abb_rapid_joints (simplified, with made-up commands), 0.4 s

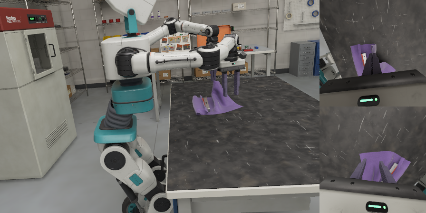R joints 89 11 -82 70 -94 97 -43, 527 -35 222, -1 0 -100, -98 -21 1, 50. L joints 114 31 -112 92 -70 81 -43, 490 150 261, 0 0 -100, 99 -15 0, 2. Torso joints 305. Base. Camera 107 -1285 606, 4 95 -31, 99 -8 -9
T_ROB_R: MoveAbsJ [88.7,10.7,-82.3,70.0,-93.5,97.0,-42.9], v10, fine, tool0;
T_ROB_R: g_MoveTo 50.2;
T_ROB_L: MoveAbsJ [114.1,30.9,-111.5,91.7,-69.6,81.3,-43.2], v10, fine, tool0;
T_ROB_L: g_MoveTo 2.1;
Set_torso [305.1];
Set_base [0.0,0.0,0.0];

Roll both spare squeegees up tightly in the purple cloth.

T_ROB_R: MoveAbsJ [87.9,1.5,-84.1,51.8,-95.4,93.3,-64.5], v200, fine, tool0;
T_ROB_L: g_MoveTo 0.0;
